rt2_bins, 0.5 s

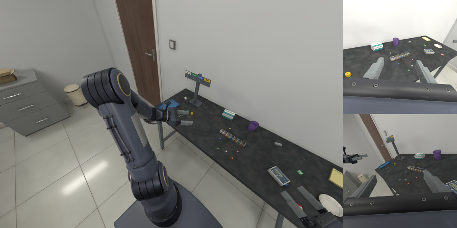R 440 -211 214, 52 85 -7, 80 -51 -31, 110. L 419 311 262, 78 -57 -26, -58 -82 5, 74. Camera 29 58 748, 50 50 -71, 71 -70 0

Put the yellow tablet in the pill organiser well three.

0 128 128 128 128 128 128 0 207 88 91 154 164 137 126
